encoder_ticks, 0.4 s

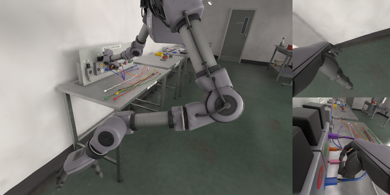R joints 13 38 49 -4 -71 140, 359 -752 94, 32 -30 -90, -78 -63 -7, 0, tips 14 36 108, 21 53 111, 5 45 63, -12 43 56, -28 40 51. L joints -33 29 112 15 -41 16, 310 392 64, 0 0 -100, -100 0 0, 96, tips 15 12 123, 26 -105 124, 5 -106 125, -16 -106 122, -40 -102 103. Torso joints 643. Base. Camera 143 750 542, -8 -89 -45, -100 6 5
2192,2477,2609,2005,1237,3642,0,14,36,108,21,53,111,5,45,63,-12,43,56,-28,40,51,1671,2376,3324,2213,1587,2233,96,15,12,123,26,-105,124,5,-106,125,-16,-106,122,-40,-102,103,643,0,0,2048

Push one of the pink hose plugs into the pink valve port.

2219,2472,2581,1993,1247,3634,0,17,49,102,20,40,103,5,45,63,-12,43,56,-27,39,51,1675,2374,3323,2214,1585,2230,96,15,12,123,26,-105,124,5,-106,125,-16,-106,122,-40,-102,103,643,0,0,2048
